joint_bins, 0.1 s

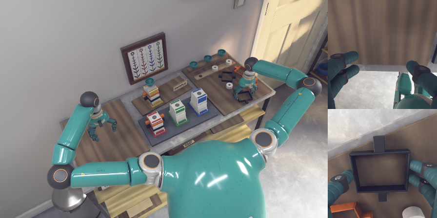R joints 125 89 -101 98 105 -79 -57, 520 -367 31, 0 0 -100, 2 100 0, 80, tips 0 -51 145, 12 46 147, -12 46 147. L joints 112 121 -60 120 -61 104 -42, 338 416 181, 0 0 -100, 28 -96 0, 70, tips 0 45 145, 12 -43 147, -12 -43 147. Torso joints 374. Base. Camera -364 192 1117, 64 -6 -77, -19 -98 -8

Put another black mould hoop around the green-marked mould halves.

128 128 128 128 128 128 128 125 128 134 126 128 123 127 128 123 127 128 128 128 128 128 128 128 143 128 128 128 128 128 128 128 128 128 128 128 128 128
